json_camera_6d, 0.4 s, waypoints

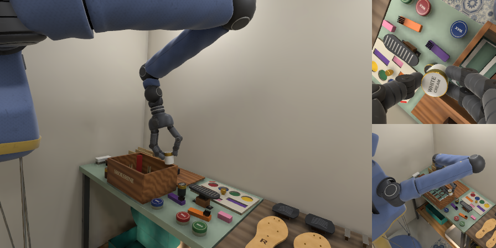R -75 125 847, 25 97 1, -95 24 20, 32, tips 0 -27 176, 15 26 178, -15 28 178. Base. Camera 421, 7 -99 -11
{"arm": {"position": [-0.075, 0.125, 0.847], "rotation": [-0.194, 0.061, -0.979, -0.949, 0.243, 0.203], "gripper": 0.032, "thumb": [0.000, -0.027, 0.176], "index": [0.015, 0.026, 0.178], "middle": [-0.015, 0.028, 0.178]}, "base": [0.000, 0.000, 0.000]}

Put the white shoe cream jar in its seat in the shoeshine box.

{"arm": {"position": [-0.110, 0.104, 0.913], "rotation": [-0.268, 0.063, -0.961, -0.927, 0.253, 0.275], "gripper": 0.017, "thumb": [0.000, -0.021, 0.174], "index": [0.015, 0.023, 0.177], "middle": [-0.015, 0.020, 0.176]}, "base": [0.000, 0.000, 0.000]}
